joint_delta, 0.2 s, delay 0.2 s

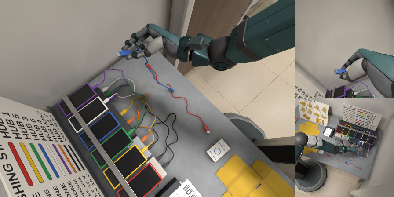R joints -32 44 108 -50 81, 632 396 366, 34 91 -24, 94 -35 0, 3, tips 12 34 125, 16 59 126, 6 45 62. Torso joints 814. Base. Camera 396 501 719, 27 -16 -95, -64 -77 -5

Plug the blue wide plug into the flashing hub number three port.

R519534420546499497t504522493i504480492m500500500
